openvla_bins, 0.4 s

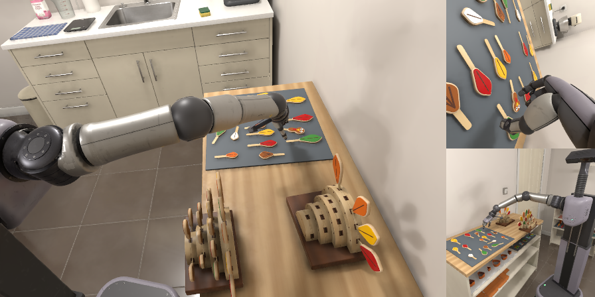R 199 -61 994, 44 66 61, -3 -67 74, 34, tips 13 7 104, 13 71 105, 5 36 62, -8 34 56. Base. Camera 712, -11 -74 -67

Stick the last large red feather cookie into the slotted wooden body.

128 128 128 128 128 128 108 128 128 128 128 128 128 128 128 128 128 128 128 176 107 128
